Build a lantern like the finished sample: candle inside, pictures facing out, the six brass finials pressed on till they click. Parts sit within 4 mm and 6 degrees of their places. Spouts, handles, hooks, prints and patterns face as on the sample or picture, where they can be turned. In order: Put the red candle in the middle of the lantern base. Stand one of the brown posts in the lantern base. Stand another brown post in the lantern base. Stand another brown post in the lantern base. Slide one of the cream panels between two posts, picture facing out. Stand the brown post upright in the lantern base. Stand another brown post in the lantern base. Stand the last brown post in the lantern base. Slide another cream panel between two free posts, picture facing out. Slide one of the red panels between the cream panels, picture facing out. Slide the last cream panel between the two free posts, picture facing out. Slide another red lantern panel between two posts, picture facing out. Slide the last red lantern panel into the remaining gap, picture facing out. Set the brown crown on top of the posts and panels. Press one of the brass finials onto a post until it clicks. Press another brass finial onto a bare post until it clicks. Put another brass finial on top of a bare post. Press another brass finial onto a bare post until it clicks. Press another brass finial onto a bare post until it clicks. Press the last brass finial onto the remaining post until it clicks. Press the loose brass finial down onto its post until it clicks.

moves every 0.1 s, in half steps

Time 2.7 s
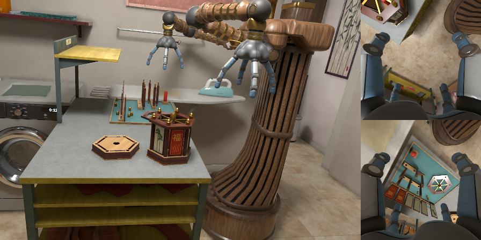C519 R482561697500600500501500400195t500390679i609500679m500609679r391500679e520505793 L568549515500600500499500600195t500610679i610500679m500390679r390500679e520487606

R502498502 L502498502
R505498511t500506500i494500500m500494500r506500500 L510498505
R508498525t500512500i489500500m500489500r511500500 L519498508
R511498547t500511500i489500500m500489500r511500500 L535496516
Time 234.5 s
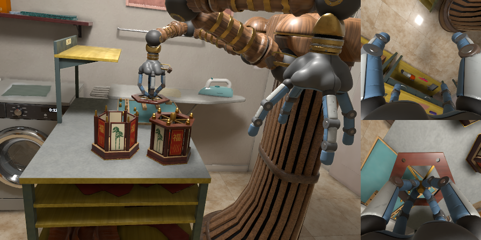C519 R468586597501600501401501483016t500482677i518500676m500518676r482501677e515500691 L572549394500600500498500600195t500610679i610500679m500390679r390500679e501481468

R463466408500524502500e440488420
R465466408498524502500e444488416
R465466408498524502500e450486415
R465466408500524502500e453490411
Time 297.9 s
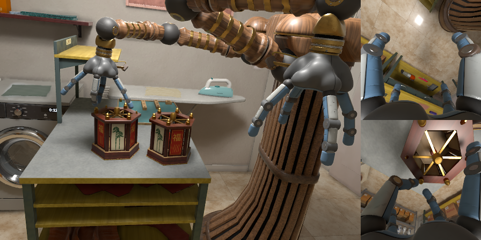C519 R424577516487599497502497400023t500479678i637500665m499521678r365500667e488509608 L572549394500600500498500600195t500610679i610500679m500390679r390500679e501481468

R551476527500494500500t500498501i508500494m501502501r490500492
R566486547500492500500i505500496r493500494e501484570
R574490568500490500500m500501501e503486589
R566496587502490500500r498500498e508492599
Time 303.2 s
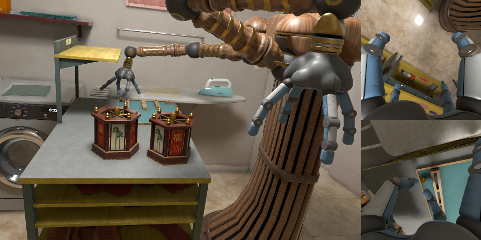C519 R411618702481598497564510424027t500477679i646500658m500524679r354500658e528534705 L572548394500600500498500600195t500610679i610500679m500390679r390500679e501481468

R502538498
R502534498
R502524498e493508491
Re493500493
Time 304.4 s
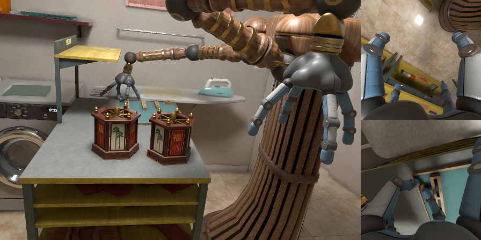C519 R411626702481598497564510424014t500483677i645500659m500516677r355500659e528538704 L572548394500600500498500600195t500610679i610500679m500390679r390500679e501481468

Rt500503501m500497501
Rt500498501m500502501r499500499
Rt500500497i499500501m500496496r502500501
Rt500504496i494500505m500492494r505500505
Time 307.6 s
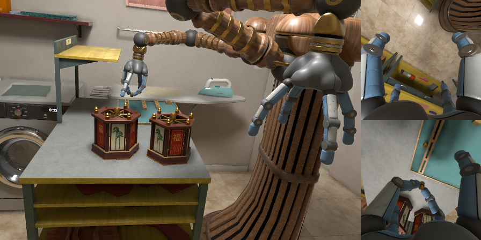C519 R444590609489599489597508477011t500484677i615500677m500514677r380500676e520515698 L572548394500600500498500600195t500610679i610500679m500390679r390500679e501481468

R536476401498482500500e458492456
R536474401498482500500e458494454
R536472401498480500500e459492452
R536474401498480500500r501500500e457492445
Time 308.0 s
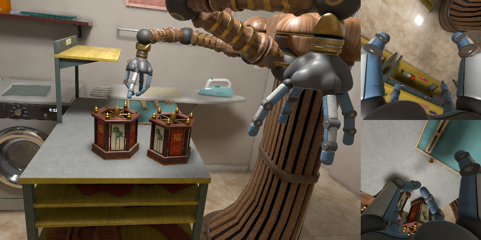C519 R452585587491599487599508491002t500487675i615500677m500509674r380500676e511513689 L572549394500600500498500600195t500610679i610500679m500390679r390500679e501481468

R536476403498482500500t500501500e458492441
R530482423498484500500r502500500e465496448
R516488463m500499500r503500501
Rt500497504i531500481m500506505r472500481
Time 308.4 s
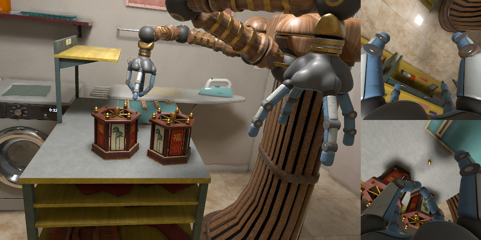C519 R457582573492599486600508500001t500488675i616500677m500509674r383500676e505510679 L572549394500600500498500600195t500610679i610500679m500390679r390500679e501481468

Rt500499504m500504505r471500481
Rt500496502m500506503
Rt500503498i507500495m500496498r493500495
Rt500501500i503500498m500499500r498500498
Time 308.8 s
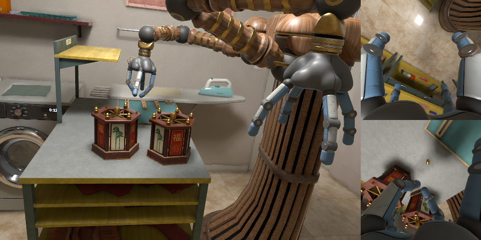C519 R457582574492599485600508500006t500486678i645500658m500512677r354500658e505511679 L572549394500600500498500600195t500610679i610500679m500390679r390500679e501481468

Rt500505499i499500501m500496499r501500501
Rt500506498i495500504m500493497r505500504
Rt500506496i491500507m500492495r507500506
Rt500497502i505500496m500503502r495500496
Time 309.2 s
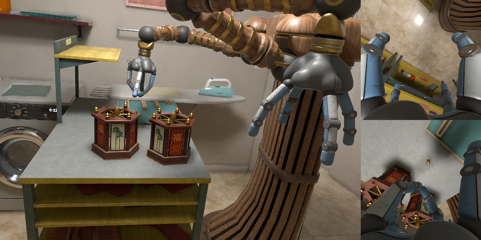C519 R457582574492599485600508500000t500491676i635500666m500508676r363500665e505511679 L572549394500600500498500600195t500610679i610500679m500390679r390500679e501481468

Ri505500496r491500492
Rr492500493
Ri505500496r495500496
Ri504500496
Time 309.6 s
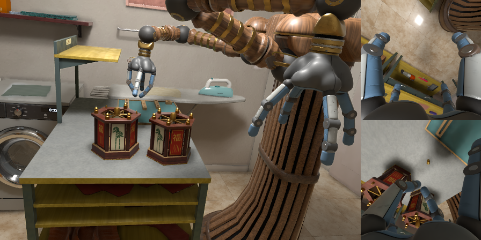C519 R457582574492599485600508500005t500487679i643500661m500512679r355500659e505511679 L572549394500600500498500600195t500610679i610500679m500390679r390500679e501481468

hold
Ri504500497r499500499
Rt500492503i501500499m500508503r503500502
Rt500471509i495500504m500530509r512500510
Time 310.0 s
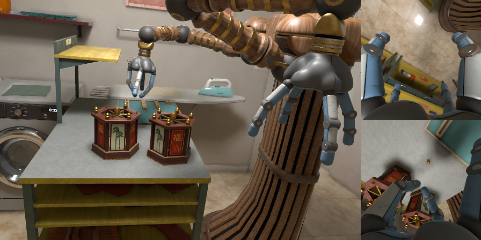C519 R457582574492599485600508500008t500486680i644500659m500514679r355500658e505511679 L572549394500600500498500600195t500610679i610500679m500390679r390500679e501481468

Rt500439508i477500515m500563509r521500515
Rt500423500i475500516m500578501r525500516
Rt500441494i473500514m500569492r526500513
Rt500465492
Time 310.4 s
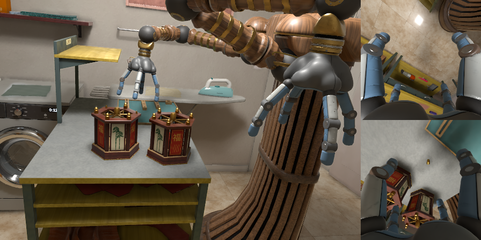C519 R457582574492599485600508500174t500403684i616500677m500597684r384500677e505511679 L572549394500600500498500600195t500610679i610500679m500390679r390500679e501481468

Rt500482494m500521493
hold
hold
Rt500497499
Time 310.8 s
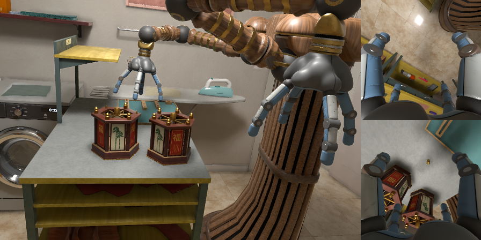C519 R457582574492599485600508500195t500390679i610500679m500609679r390500679e505511679 L572549394500600500498500600195t500610679i610500679m500390679r390500679e501481468

Rt500502499i498500500m500499500r502500500
R502502502500510498500t500510500i493500500m500494500r507500500
R502508504500522496500t500512500i488500500m500488500r512500500
R500512504498532496500t500511500i489500500m500489500r512500500
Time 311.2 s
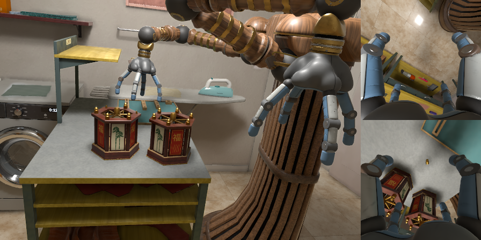C519 R457583574493599486599506492185t500399679i603500679m500603679r397500679e505511679 L572549394500600500498500600195t500610679i610500679m500390679r390500679e501481468

R500514504499536494500t500507500i489500500m500489500r511500500
R500514504499536494500t500505500i489500500m500489500r511500500e496504496
R500514504499536494500t500504500i489500500m500489500r512500500e495500491
R499514506499536494500t500506500i489500500m500489500r512500500e496506496
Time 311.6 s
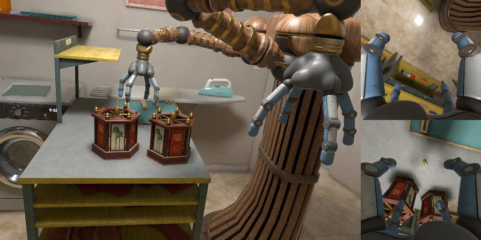C519 R456587574494599487592501460160t500408679i587500679m500587679r413500679e504512679 L572549394500600500498500600195t500610679i610500679m500390679r390500679e501481468

R499514506500536496500t500507500i489500500m500489500r512500500e496506496
R499514506500536496500t500508500i489500500m500489500r512500500e496506496
R500514504498536496500t500508500i489500500m500489500r512500500e496506496
R500514504499536494500t500509500i489500500m500489500r512500500
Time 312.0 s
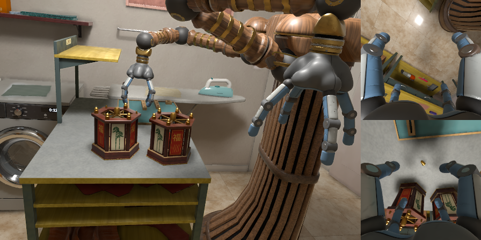C519 R455590575494599488577497436137t500417679i574500679m500574679r427500679e504512678 L572549394500600500498500600195t500610679i610500679m500390679r390500679e501481468

R500514504501536494500t500509500i489500500m500489500r512500500
R500514504500536496500t500509500i488500500m500488500r512500500
R500514504500536496500t500509500i488500500m500488500r512500500
R499514506500536496500t500510500i488500500m500488500r512500500e496506496
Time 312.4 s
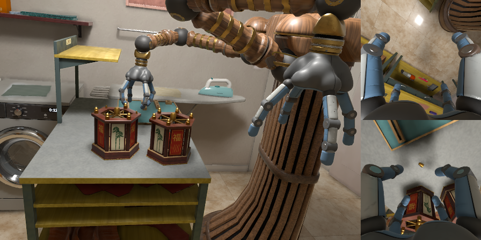C519 R455594576495599490555495417112t500429679i561500679m500561679r441500679e503514677 L572549394500600500498500600195t500610679i610500679m500390679r390500679e501481468

R501512506498536496500t500512500i487500500m500487500r512500500e495502491
R500512504498536496500t500512500i487500500m500487500r512500500e495504491
R500514504500536496500t500512500i487500500m500487500r512500500e496508496
R500514504500536496500t500513500i487500500m500487500r513500500e496508496
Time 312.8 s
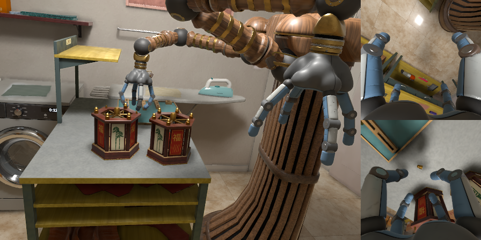C519 R454597577496600491529493405082t500444679i546500679m500546679r456500679e503515677 L572549394500600500498500600195t500610679i610500679m500390679r390500679e501481468

R499514506500536496500t500513500i487500500m500487500r513500500
R499514506500536496500t500513499i488500499m500488499r511500499
R500514504500536496500t500513499i493500499m500493499r506500499
R500514504500536498500t500513500i495500500m500495500r503500500
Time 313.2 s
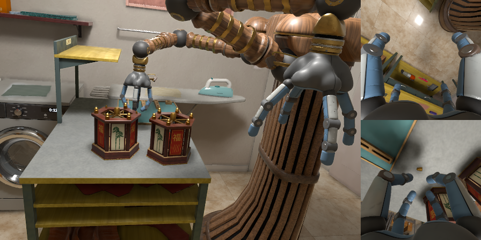C519 R454601577496600493500493400053t500461679i533500679m500533679r467500679e502516676 L572549394500600500498500600195t500610679i610500679m500390679r390500679e501481468

R500514504500536498500t500501500i497500499m500497499r503500499e495504491
R500514504500536496500t500509496i482500493m500482493r517500493e495502491
R499514506500536496500t500503500i499500500m500499500r501500500
R499514506500536498500t500509497i490500496m500490496r509500496
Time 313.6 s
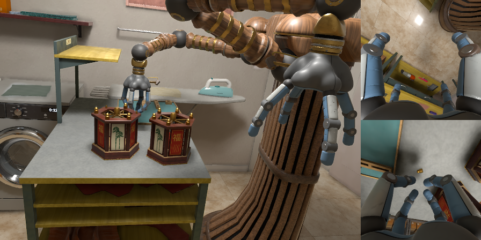C519 R453604578497600494472494404037t500468677i525500676m500525676r475500676e502517675 L572549394500600500498500600195t500610679i610500679m500390679r390500679e501481468

R500514504500536498500t500496502i508500503m500509503r492500503
R500514504500538498500t500499501
R500512504500538498500t500499502i508500503m500508503r493500503e495506491
R500512504500536498500e495504491
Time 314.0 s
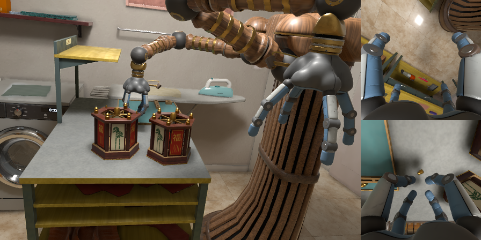C519 R452608579497600495445495417043t500468679i530500678m500531678r470500678e501519674 L572549394500600500498500600195t500610679i610500679m500390679r390500679e501481468

R499514506500536498500e495508491
R499516506502536496500e495512491
R499514506502536498500e495512491
R500514504500536498500e497510494
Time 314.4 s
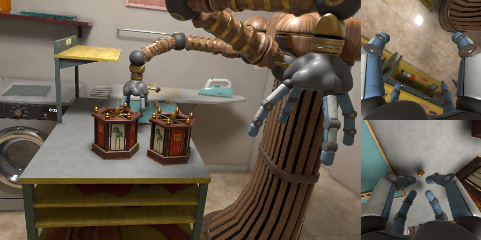C519 R452611580498600497424497436043t500469679i531500679m500531679r469500678e500521673 L572549394500600500498500600195t500610679i610500679m500390679r390500679e501481468

R500512504500536498500e496510496
R499512506502536498500e495510493
R499514506502536498500e497510494
R500516504500538500500e497512494
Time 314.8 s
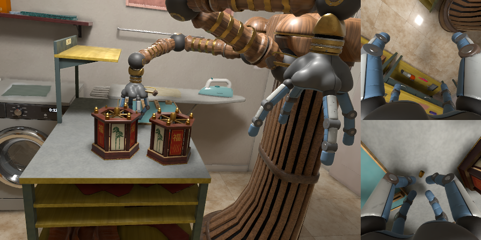C519 R451615581499600498408499460043t500469679i531500679m500531679r469500678e500522672 L572549394500600500498500600195t500610679i610500679m500390679r390500679e501481468

R500514504500538500500e497510494
R500514504502536498500
R500516504502534498500
R500520504500528500500
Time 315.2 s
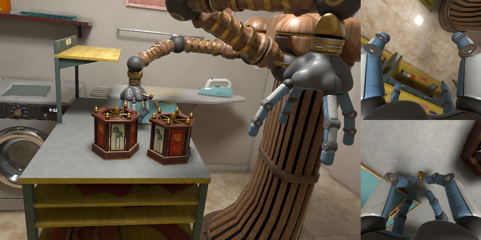C519 R451618581500600500401500484043t500469679i531500679m500531679r469500678e499524671 L572549394500600500498500600195t500610679i610500679m500390679r390500679e501481468

R500522504500520500500
R502514504500510500500
R502504502
hold
hold
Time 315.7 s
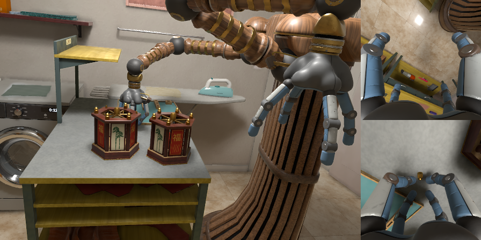C519 R450621581500600500400500493043t500469679i531500679m500531679r469500678e499527671 L572549394500600500498500600195t500610679i610500679m500390679r390500679e501481468

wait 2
R504498504
R504500504
R502500504
hold
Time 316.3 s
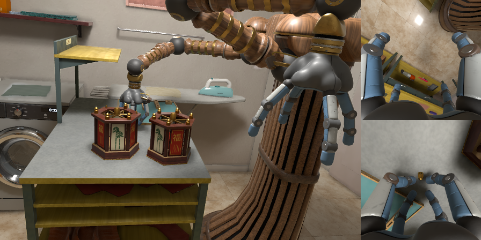C519 R451622582500600500400500493043t500469679i531500679m500531679r469500678e500527671 L572549394500600500498500600195t500610679i610500679m500390679r390500679e501481468

hold
R504506500502502500500
R504516498
R502522498e495510489
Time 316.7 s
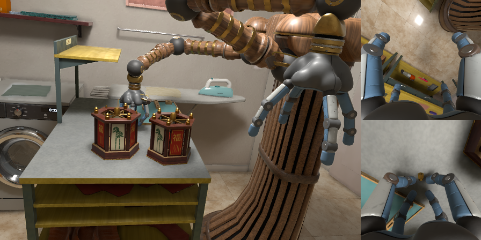C519 R451623582500600501400500494043t500469679i531500679m500531679r469500678e499528671 L572549394500600500498500600195t500610679i610500679m500390679r390500679e501481468

R502522500
R502520502
R502518502
R502510502
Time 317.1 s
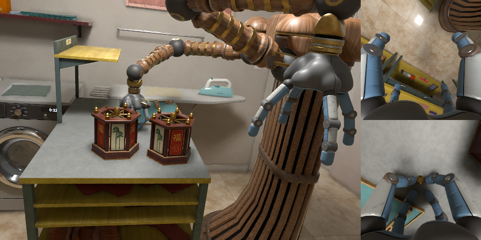C519 R451628582500600501400500494043t500469679i531500679m500531679r469500678e499530670 L572549394500600500498500600195t500610679i610500679m500390679r390500679e501481468

hold
hold
Rt500502500i498500500m500498500r502500500
Rt500508500i492500500m500492500r507500500
Rt500511500i488500500m500488500r511500500
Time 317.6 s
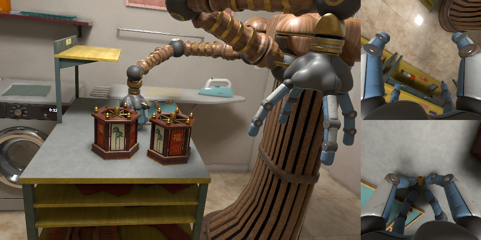C519 R451629582500600500400500494034t500473679i527500679m500528679r473500679e499531670 L572549394500600500498500600195t500610679i610500679m500390679r390500679e501481468

Rt500512500i488500500m500488500r511500500
Rt500501499i497500499m500497499r502500499
Rt500503497i494499495m500495496r504500496
Rt500506495i488498492m500492494r508500494
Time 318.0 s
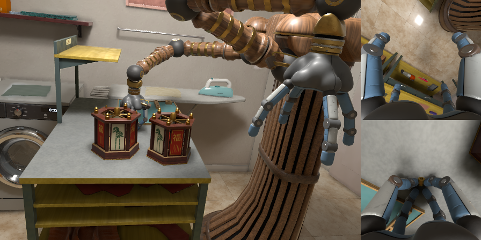C519 R451629582500600500400500494021t500478678i522501678m500519677r480500676e499531670 L572549394500600500498500600195t500610679i610500679m500390679r390500679e501481468

Rt500508495m500490493r510500494
Rt500508496i489496495m500492496r508500496
hold
Ri492492496
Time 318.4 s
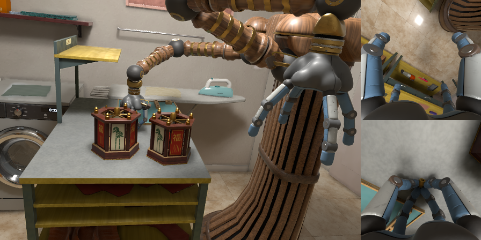C519 R451629582500600500400500494011t500480677i519504677m501511672r488499672e499531670 L572549394500600500498500600195t500610679i610500679m500390679r390500679e501481468

Rr501501500
hold
hold
R502490500t500507496i492491495m499499499
R502478500
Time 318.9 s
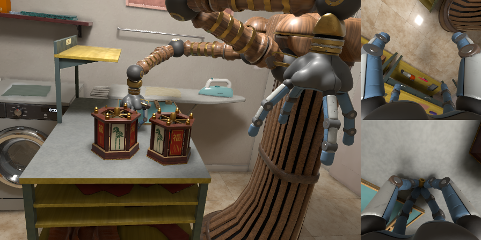C519 R451628581500600500400500494011t500480677i519504677m501511673r488499673e499530670 L572549394500600500498500600195t500610679i610500679m500390679r390500679e501481468

R504470502
R504468502
R502470502e496482496
R502476502t500508496i491490495
